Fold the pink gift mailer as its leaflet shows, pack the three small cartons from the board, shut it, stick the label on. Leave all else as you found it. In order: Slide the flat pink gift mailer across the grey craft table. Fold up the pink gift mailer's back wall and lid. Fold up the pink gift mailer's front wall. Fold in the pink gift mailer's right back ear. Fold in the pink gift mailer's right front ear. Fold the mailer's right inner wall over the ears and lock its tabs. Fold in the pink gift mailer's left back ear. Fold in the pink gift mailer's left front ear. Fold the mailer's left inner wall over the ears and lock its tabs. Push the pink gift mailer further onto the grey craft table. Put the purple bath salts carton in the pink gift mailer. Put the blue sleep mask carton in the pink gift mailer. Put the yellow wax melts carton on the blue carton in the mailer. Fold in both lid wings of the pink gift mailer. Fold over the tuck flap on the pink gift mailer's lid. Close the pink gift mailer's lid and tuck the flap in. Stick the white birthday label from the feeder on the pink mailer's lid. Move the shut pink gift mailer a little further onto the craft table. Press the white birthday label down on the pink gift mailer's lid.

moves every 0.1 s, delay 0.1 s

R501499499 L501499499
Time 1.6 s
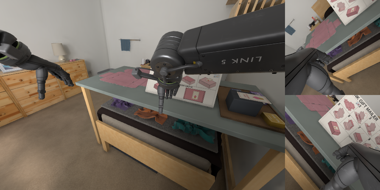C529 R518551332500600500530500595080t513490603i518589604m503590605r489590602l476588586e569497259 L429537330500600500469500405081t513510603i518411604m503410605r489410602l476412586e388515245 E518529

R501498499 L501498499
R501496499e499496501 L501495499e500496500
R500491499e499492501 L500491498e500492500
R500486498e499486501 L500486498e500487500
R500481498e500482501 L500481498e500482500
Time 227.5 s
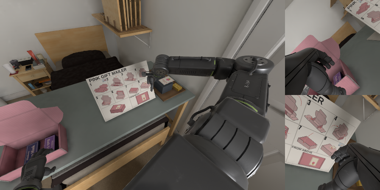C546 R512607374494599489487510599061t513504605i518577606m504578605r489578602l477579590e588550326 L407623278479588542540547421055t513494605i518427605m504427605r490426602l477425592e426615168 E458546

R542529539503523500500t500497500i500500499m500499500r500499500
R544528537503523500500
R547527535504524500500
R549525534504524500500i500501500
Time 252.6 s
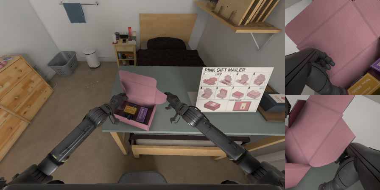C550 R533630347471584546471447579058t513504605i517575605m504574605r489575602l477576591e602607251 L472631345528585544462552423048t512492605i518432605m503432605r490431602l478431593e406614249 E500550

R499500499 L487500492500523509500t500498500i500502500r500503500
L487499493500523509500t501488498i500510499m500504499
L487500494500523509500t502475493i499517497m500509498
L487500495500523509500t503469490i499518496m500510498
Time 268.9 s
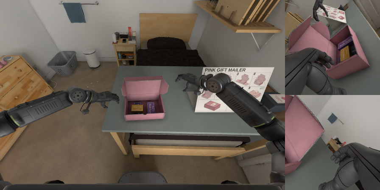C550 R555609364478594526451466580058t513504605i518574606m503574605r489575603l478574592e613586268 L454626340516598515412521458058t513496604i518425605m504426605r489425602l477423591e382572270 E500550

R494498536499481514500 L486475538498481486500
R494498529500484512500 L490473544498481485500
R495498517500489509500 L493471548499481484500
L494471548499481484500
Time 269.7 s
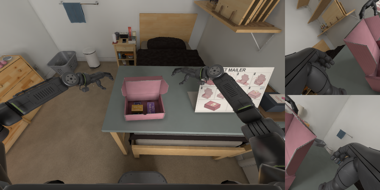C550 R553609376457589517440458568058t513504605i518574606m503574605r489575603l478574592e602588282 L448610368540589521446541427058t513497604i518425605m504426605r489425602l477423591e385572275 E500550

hold
hold
hold
hold
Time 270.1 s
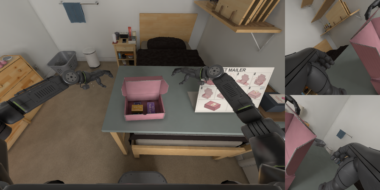C550 R553609376457589517440458568058t513504605i518574606m503574605r489575603l478574592e602588281 L448609370541589522448542426058t513497604i518425605m504426605r489425602l477423591e386572276 E500550

hold
hold
R499499499
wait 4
Le502506500
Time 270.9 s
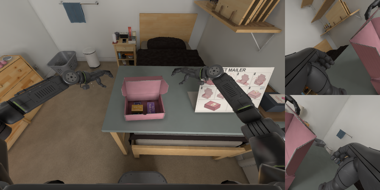C550 R552609376457589517440458568058t513504605i518574606m503574605r489575603l478574592e601588281 L448609370540589522448542426058t513497604i518425605m504426605r489425602l477423591e386572276 E500550

L501499499e505514499
Le507522497
Le510527497
Le512530496
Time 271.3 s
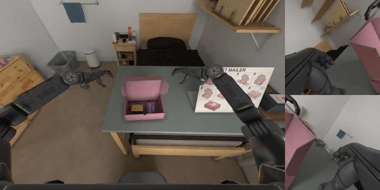C550 R552609376457589517440458568058t513504605i518574606m503574605r489575603l478574592e601588282 L448609370541589522448542426058t513497604i518425605m504426605r489425602l477423591e387575276 E500550

Le514531496
L499500499500499500500
hold
hold
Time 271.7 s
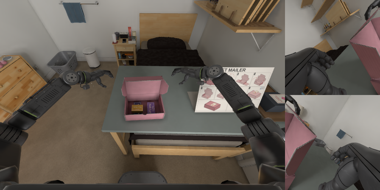C550 R552609376457589517440458568058t513504605i518574606m503574605r489575603l478574592e601588281 L448609370541589522448542426058t513497604i518425605m504426605r489425602l477423591e390584274 E500550

hold
hold
R489499499 L512499499
R479499499500499500500 L523499500
R470499499 L533499501
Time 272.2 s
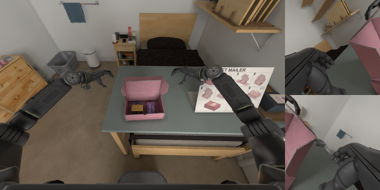C550 R551609376457589517440458568058t513504605i518574606m503574605r489575603l478574592e601588282 L449609370540589522449542425058t513497604i518425605m504426605r489425602l477423591e391585275 E500550

R466500498 L536499501
R464499496 L536499500500499500500
R464499494 L537499497
R465499490 L536499495
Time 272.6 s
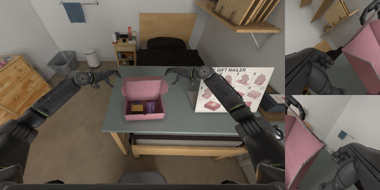C550 R540609375457589517439458568058t513504605i518574606m503574605r489575603l478574592e598589284 L461609370540589522449542425058t513497604i518425605m504426605r489425602l477423591e394586278 E500550

R465499488 L536499492
R465499486e495502503 L536499491
R467499485 L535499489501500500500
R476500479501500502500 L527500483502500499500
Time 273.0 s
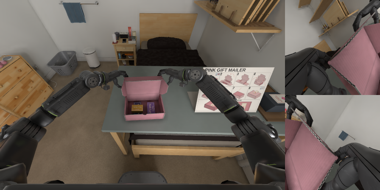C550 R529609372457589517440458568058t512503605i518574606m503574605r489575603l478574592e596591284 L473609368540589522449542425058t513497604i518425605m504426605r489425602l477423591e399589281 E500550

R486502474503500503500 L517502476504500497500
R495503471504500504500t502502500 L509503472505500496500t501499501
R499504473505500504500 L504504473505500496500
R500503481r500499500l499501500 L501503481t501498501
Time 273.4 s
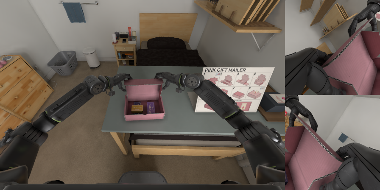C550 R524610363454587521441453566059t511503604i518575605m503574605r489575603l478574592e600593279 L478610361543586527451547427059t512497604i518425605m504426605r489425602l477423591e398593277 E500550

R500502490502500502500t502506500i500497500m500498500r500495500l499497500
Rt502511500i500494500m500497500 Lt502498500
Rt502508500i500496500
Ri500496500m500497500r500496500l500497500 L500500498
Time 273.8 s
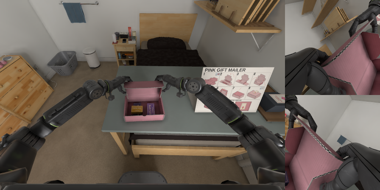C550 R524610361453586522442451565053t511507604i518572605m503572605r489570603l477571592e601594277 L479610359544585528451549427058t512496605i518425605m504426605r489425602l477423591e398594275 E500550

Ri500496500m500497500r500495500l500496500 L500500498501500500500
Rt500502500i500497500 Lt502499500
Rt500501500
Ri500498500
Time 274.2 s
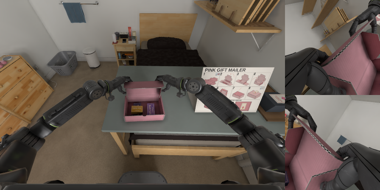C550 R524610361453585522442451565050t512508604i518571605m503569605r489566603l477567592e601594277 L479610358544585528451549428058t512496605i518425605m504426605r489425602l477423591e397594275 E500550

R500500494t501500500i500499500 L500500495500501500500
R500501487501501501500 L500501489501501499500i500501501
R500503480502501502500t501501500m500501500 L500503483502502498500t501500500
R501506476504501503500t501501500 L500506478504501497500t501500500i500501500
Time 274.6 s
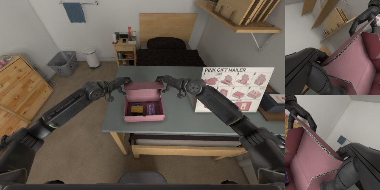C550 R524611359453585522443451565051t511507604i517572605m503569605r489565603l477567592e602594275 L478611357544585528451549428058t513495605i518425606m504426605r489425602l477423591e397594274 E500550

R501509476505500504500 L500508477505501497500
R501511476505500505500 L500511477505500496500
R502513478505500505500t501500500 L501513478505500496500
R501515478505500505500 L501515478506500496500
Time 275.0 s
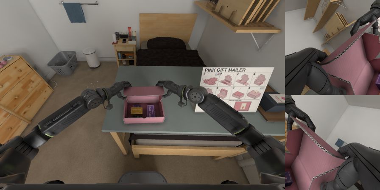C550 R524613352449582527445445563051t511507604i517572605m503570605r489565603l477567592e605596269 L479613350548582532452555432058t513496604i518425605m504426605r489425602l477423591e394596268 E500550

R501513482504500504500 L500512482505500497500
R501509488 L500508487
hold
hold
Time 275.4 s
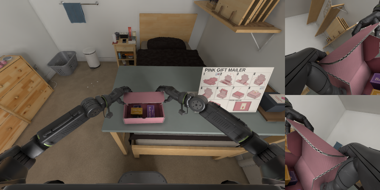C550 R525617348446578531448440561052t511506604i517573605m503570605r489565603l477567592e607597263 L479617345550578536454560434058t513496604i518425605m504426605r489425602l477423591e394600261 E500550

hold
hold
R499500491500501499500 L499500494500501500500
R498501484499502499500 L498502488499502501500
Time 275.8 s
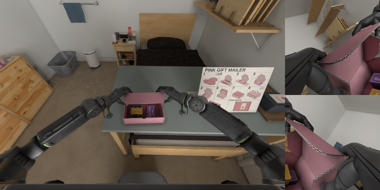C550 R525617347446578531448440561052t511506604i517573605m503570605r489565603l477567592e607597262 L479617345550578536454560434058t513496604i518425605m504426605r489425602l477423591e394600260 E500550

R499504480498501497500 L497505483497503502500
R502508480496498496500 L496508481496504504500t500500501
R504511482495495494500 L495511482495506506500
R506513483495492493500 L495513483495508507500
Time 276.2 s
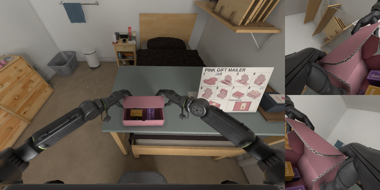C550 R526620341449581527445444562052t511506604i517573605m503570605r489565603l477567592e610596259 L478620339549581531449556435059t513496605i518424605m504426605r489425602l477423591e390596259 E500550

R507514485496490492500 L494514485495510508500t500501500i500502501r500502500l500501500
R507514486496489492500 L494514486495510508500t500492500i500506501m500502500r500506500l500506501
R505510490497492494500t501499500i500501500m500503500r500509500l500505500 L495510490496507506500t501481498i500512500m500505499
Rt501497500i500502500m500505500r500510500l500509499 Lt501473496i499516499m500508499
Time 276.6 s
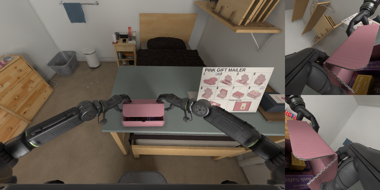C550 R528624337453586519435452558052t512507604i518573605m503570605r489565603l477567592e612593259 L476624335545586523439548437056t513494605i518425606m504426605r489428602l477427592e387590261 E500550

Lt501485498i500512499m500504499
Rl500505499 Lt501494499i500513499m500508500r500504500l500504500
Lt500503500i500510499r500510500l500509500
Lt500504500i500509499r500510500l500510499
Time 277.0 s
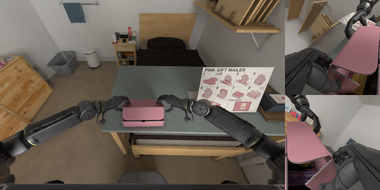C550 R528625336454587517433453557058t512504604i518575605m503575605r489575603l477576591e612592260 L475625334544587521437546438033t513479604i518432605m504435604r489433602l477432592e385588262 E500550

Rl500499500
Lm500502500r500504500l500504500
hold
Rl500499501 Lt501501501i500505500m500500501
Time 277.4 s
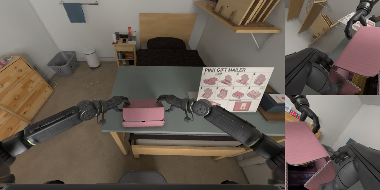C550 R528625336454587517433454557058t513504604i518575605m503575605r489575603l477576591e612592260 L475625334544587521437546438033t512483604i518435605m504439604r489442602l477440592e386588262 E500550

Li500504500
L499500499500503501500t501500500i500502500m500499500
Rl500501500 L498500499500505503500t500499499i500500499m500500499l500499500
R503490494501502500500 L497500500501508504500t500500499i500499499r500498500l500498500
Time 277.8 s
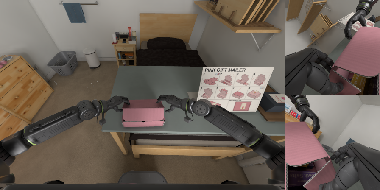C550 R528625336454587517433453557058t513504604i518575605m503575605r489575603l477575592e612592260 L475625334544588520436546439035t512484604i518435605m504438605r489442602l477441592e385588262 E500550

R509474485503504501500 L497500500501509505500t500501500i500498500m500498500r500497500l500497500
R510462474506508503500 L496500500501509505500t500502500i500498500m500497500r500496500l500497500
R505459465510511505500 L496499500501509505500t500504500i500498500m500496500r500496500l500496500
R489464465510511505500 L496499500501509505500t500510500i500492500m500490500r500488500l500487500
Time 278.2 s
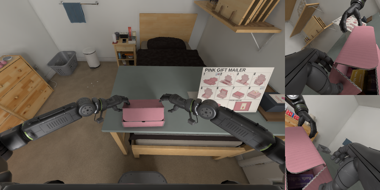C550 R531617331454586523437450559058t513504604i518575605m503575605r489575603l477576591e616588256 L474625334541590517428543446039t512485604i518431605m504436605r489439602l477438592e385584265 E500550

R470473471509509505500 L497499500501510505500t500512501i500489501m500488501r500487500l500485499
R455482481506507503500 L497499500500508504500i500489500r500487500
R445490490503505502500 L498500500500505503500l500495498
R441494496 Li500497500
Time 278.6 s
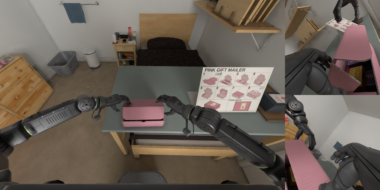C550 R519609323454581536445442560058t513504604i518575605m503575605r489575603l477576591e608602247 L473625335537592513420539454064t512497605i517418605m504424606r489424603l477423591e385582268 E500550

R440496498 Li501500500
R446497497
R456498497 Li501503500
R470506499 Li500504501
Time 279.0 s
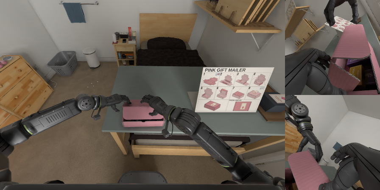C550 R503608322454581537446442561058t513504604i518575605m503575605r489575603l477576591e594614251 L473625335537592513420539454065t512498605i518416605m504424606r489423603l477425591e385582268 E500550

R484517502 Li500505501
R493524504 Li500506501
R498525505 Li501507501
R500521507
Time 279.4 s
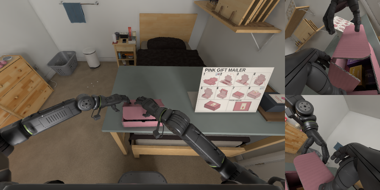C550 R497613323454581537446442561059t513504604i518575605m503575605r489575603l477576591e586618252 L473625335537592513420539454064t512498605i517418605m504424606r489423603l477424591e385582268 E500550

R500518509 Li501506501
R500516512t500501500 Li500505500
R500513514
R500509513
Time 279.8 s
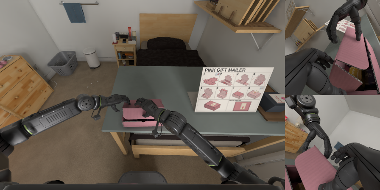C550 R496619327454581536446442561059t513503604i518575605m503575605r489575603l477576591e586618252 L473625335537592513420539454062t512498605i518423606m504424606r489423603l477424591e385582268 E500550

R500505508
Rt498502500 Li500501500
Rt498502501 Li500500501
Rt497502501 Li500499500
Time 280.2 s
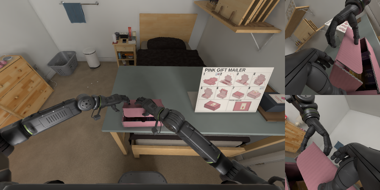C550 R496621329454581536446442561059t514503604i518575605m503575605r489575603l477576591e585618254 L473625335537592513420539454061t512498605i518424605m504424606r489423603l477424591e385582268 E500550

hold
hold
R500501502t497502500 L500501499i500499500
R499503503 L499503498i500499500e499497501
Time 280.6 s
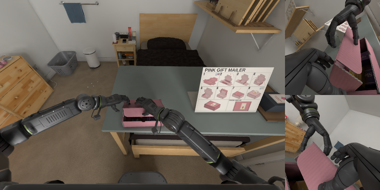C550 R496621329454581536446442561058t514504605i518575605m503575605r489575603l477576591e585618254 L473625335537592513420539454062t512498605i518423605m504424606r489423603l477424591e385582268 E500550

R499509501 L499506495499500501500i500499500
R499515498t497502499 L500508493498500503500i500499500
R500519495 L501511491498500504500
R500521495 L501512491498500504500
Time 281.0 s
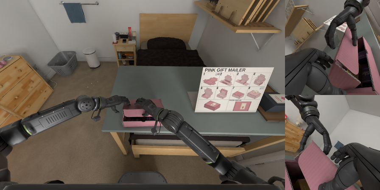C550 R496624330454581536446442561059t513503605i518575605m503575605r489575603l477576591e585618253 L472627333535593512419537454063t512498605i518421605m504424606r489423603l477424591e385582268 E500550

R500521495 L501513491498500504500
R500520497t497502500 L501512492498500504500
R501514498 L501509495i500502501
hold
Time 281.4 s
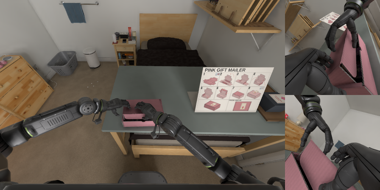C550 R496631328454581536446442561059t512503604i518575605m503575605r489575603l477576591e585619250 L472631331531594510418532453063t512498605i517420605m503424605r489423603l477423591e385582268 E500550

hold
Rt498503500 Li501502500
hold
Li501502500
R504494494t498503501
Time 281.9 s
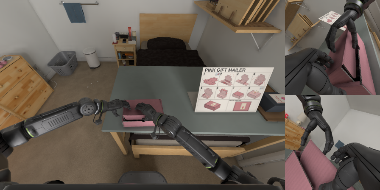C550 R496632328454581536446442561059t512503604i518575605m503575605r489575603l477576591e585619250 L472632331531595510418532453063t512498605i518421605m503424605r489423603l477423591e385582268 E500550

R510486486t498504501 Li500502500
R520479484 L501504498499500502500i500503500
R531476487 L501510496498500504500m500500499
R539477494t499501500 L501515495497500505500
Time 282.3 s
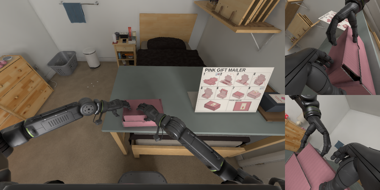C550 R501627324454581537446442561056t511507605i518575605m503575605r489575603l477576591e590617247 L472633330530595509417530453063t512498605i518421605m503423605r489423603l477423591e386583268 E500550

R543478497t501498499 L501518495497500505500
R544479499 L500517496498500504500
R544479499500502500500 L500515497499500503500
R540485501499506498500t501499500 L500511498m500501501
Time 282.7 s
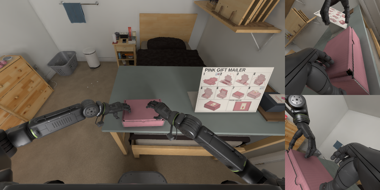C550 R513621324454581537446442561057t512505604i518575605m503575605r489575603l477576591e601609246 L472638329526596507416526452063t512498605i518423605m504422604r489423603l477423591e386584269 E500550

R535492502498512496500
R529500505497518495500 L501509499498501502500m500503502
R525504506497521494500
R523506506497522494500 L500498499498499502500m500504503
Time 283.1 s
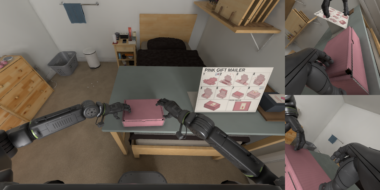C550 R525618326462583541453445569058t512504604i518575605m503575605r489575603l477576591e607605242 L472638330527596508416527452064t512498605i517421605m503421603r489423603l477423591e387585269 E500550

R523507506497523494500 L499481498499495502500
R523507506497523494500 L497472498501490501500i501502501m500505503
R523506505497523493500 L495469498504485500500
R518505502497518494500 L493476496506481499500m500500499
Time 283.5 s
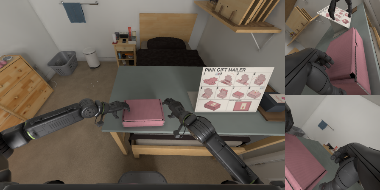C550 R533620327478587545468450581058t512504604i518575605m503575605r489575603l477576591e598612234 L471633329525596509420526447061t512498605i518423606m503425607r489423603l477423591e385583267 E500550

R511502501498512496500 L493483496506479498500i499500500m500498499
L493487497507478497500
L493490498507478497500
L493491498507478497500
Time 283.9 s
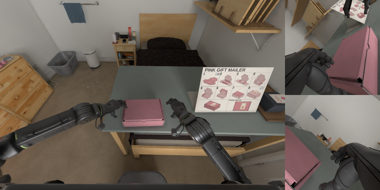C550 R537621328488588545477453585058t512504604i518575605m503575605r489575603l477576591e592616232 L469627328523595522434532432062t512498605i517423606m503424606r489423603l477423591e383585261 E500550

R500500499 L493491498507478497500
L493491498507477497500
L493491498507477497500
L493491498507477498500
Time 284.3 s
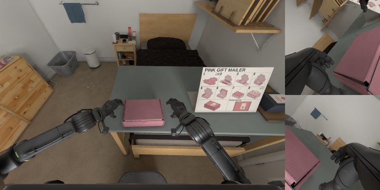C550 R537622328488588545477453585058t512504604i518575605m503575605r489575603l477576591e591617232 L467624328520592534454539420062t512498605i517423606m503424606r489423603l477423591e385591253 E500550

L493492498507478498500
L494493498506482498500
hold
hold
